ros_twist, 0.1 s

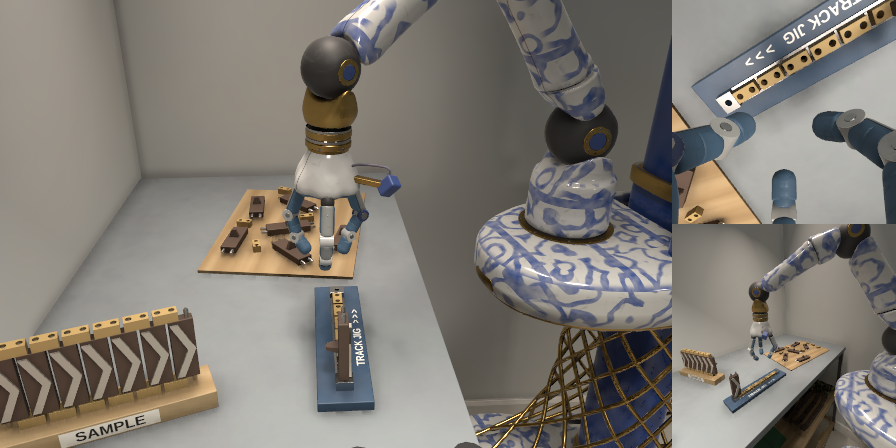R 521 114 979, 5 0 -100, 95 32 4, 44, tips 0 -30 146, 26 15 147, -26 15 147. Base. Camera 678 843 1375, -21 -88 -43, -97 24 -1

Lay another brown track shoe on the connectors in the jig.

twist: {linear: {x: -0.010, y: -0.256, z: -0.066}, angular: {x: -0.01, y: 0.07, z: 0.93}}
gripper: {position: 0.044}
thumb: {thumb_x: 0.000, thumb_y: 0.000, thumb_z: 0.000}
index: {index_x: 0.000, index_y: 0.000, index_z: 0.000}
middle: {middle_x: 0.000, middle_y: 0.000, middle_z: 0.000}
cmd_vel: {linear: {x: 0.000, y: 0.000}, angular: {z: 0.00}}
